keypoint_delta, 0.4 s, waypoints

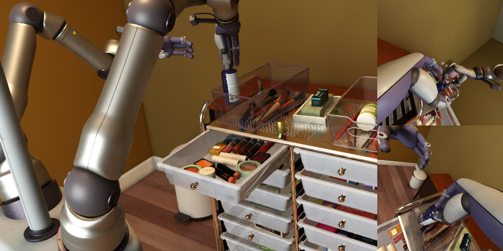R 64 367 1276, 1 100 1, 8 -1 100, 12, tips 16 35 137, 23 63 138, 5 65 138, -12 57 133. L -79 323 1344, 58 8 -81, -82 5 -58, 72, tips 17 -7 137, 27 -96 138, 6 -96 138, -16 -96 134. Camera 550, -6 39 92, 99 14 0

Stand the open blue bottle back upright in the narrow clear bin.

R494529500501500513499500488t501514496i499490496m500493497r500500500 L500500500496500497504500503t500501500i500501500m500499501r500499500
